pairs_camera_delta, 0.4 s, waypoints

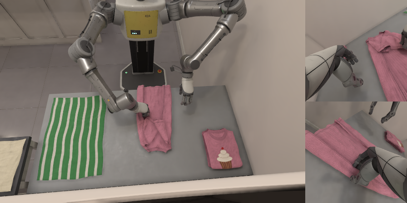R -83 69 1103, -20 41 89, 98 3 21, 29, tips 15 27 134, 25 72 135, 6 73 135, -11 72 131. L 183 -23 1045, -9 52 85, -18 -85 50, 59, tips 12 -13 134, 24 -89 135, 6 -89 135, -11 -89 131. Base. Camera 1844, 3 -45 -89

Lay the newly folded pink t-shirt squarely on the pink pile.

R: position x=+8 y=+0 z=+1 rotation rx=-0.4 ry=+0.1 rz=-0.1 grip=-14 thumb thumb_x=+1 thumb_y=+6 thumb_z=+0 index index_x=+0 index_y=-8 index_z=+0 middle middle_x=+0 middle_y=-8 middle_z=+0 ring ring_x=+0 ring_y=-8 ring_z=+0 | L: position x=+0 y=+0 z=+0 grip=+1 thumb thumb_x=+0 thumb_y=+1 thumb_z=+0 index index_x=+0 index_y=+0 index_z=+0 middle middle_x=+0 middle_y=+0 middle_z=+0 ring ring_x=+0 ring_y=+0 ring_z=+0 | base forward=+0 left=+0 turn_left=+0.0
